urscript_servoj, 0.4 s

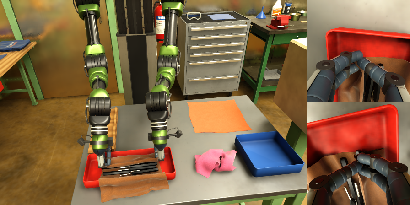R joints -14 38 55 -11 -54 -163, 742 -70 884, 0 -1 -100, -100 -1 0, 0, tips 0 -4 141, 12 7 144, -12 6 144. L joints -8 33 65 -9 -65 -164, 708 144 888, -10 -1 -100, 99 11 -10, 0, tips 0 6 146, 12 -2 146, -12 -5 148. Torso joints 658. Base. Camera 1353 162 1560, -84 -4 -54, -3 100 -4
servoj([-0.2521, 0.6696, 0.9550, -0.1970, -0.9471, -2.8435]) # right
rq_move(255) # right
set_thumb([0.000, -0.004, 0.141]) # right
set_index([0.012, 0.007, 0.144]) # right
set_middle([-0.012, 0.006, 0.144]) # right
servoj([-0.1415, 0.5784, 1.1393, -0.1552, -1.1314, -2.8692]) # left
rq_move(255) # left
set_thumb([0.000, 0.006, 0.146]) # left
set_index([0.012, -0.002, 0.146]) # left
set_middle([-0.012, -0.005, 0.148]) # left
set_torso([0.658])
set_base([0.000, 0.000, 0.0000])

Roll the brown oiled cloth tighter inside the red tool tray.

set_thumb([0.000, 0.009, 0.135]) # right
set_index([0.012, -0.006, 0.139]) # right
set_middle([-0.012, -0.006, 0.139]) # right
set_thumb([0.000, -0.020, 0.131]) # left
set_index([0.012, 0.016, 0.136]) # left
set_middle([-0.012, 0.018, 0.136]) # left
